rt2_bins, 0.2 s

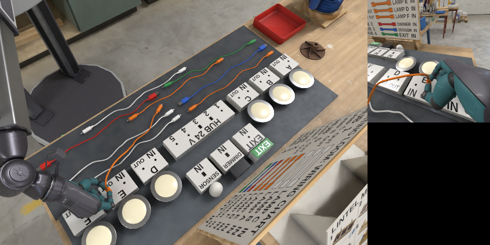R 728 -410 66, 15 62 -77, 91 -39 -14, 0, tips 18 37 104, 19 58 103, 7 32 70, -8 28 67, -17 29 62. Base. Camera 984 -482 769, -22 44 -87, 89 46 1

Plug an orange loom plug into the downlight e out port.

0 128 129 126 128 128 128 255 128 128 128 128 128 128 128 128 128 128 128 128 128 128 128 128 128 128
